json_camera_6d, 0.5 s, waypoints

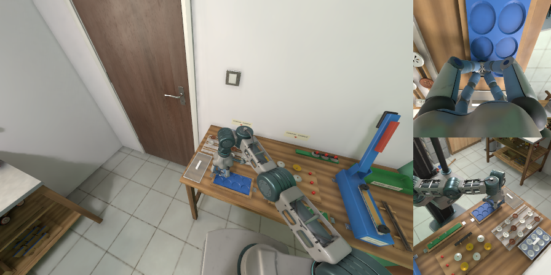R 84 190 775, 0 72 70, -91 28 -29, 19, tips 0 -19 157, 19 0 157, 0 19 157, -19 0 157. Base. Camera 713, 0 -72 -70
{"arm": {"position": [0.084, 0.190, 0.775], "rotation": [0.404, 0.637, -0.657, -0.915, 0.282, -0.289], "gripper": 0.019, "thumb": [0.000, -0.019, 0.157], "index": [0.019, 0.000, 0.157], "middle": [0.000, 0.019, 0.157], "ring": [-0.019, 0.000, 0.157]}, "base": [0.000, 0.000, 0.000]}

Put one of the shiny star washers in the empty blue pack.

{"arm": {"position": [0.084, 0.189, 0.774], "rotation": [0.404, 0.637, -0.656, -0.915, 0.282, -0.289], "gripper": 0.039, "thumb": [0.000, -0.030, 0.158], "index": [0.030, 0.000, 0.157], "middle": [0.000, 0.030, 0.157], "ring": [-0.030, 0.000, 0.157]}, "base": [0.000, 0.000, -0.001]}
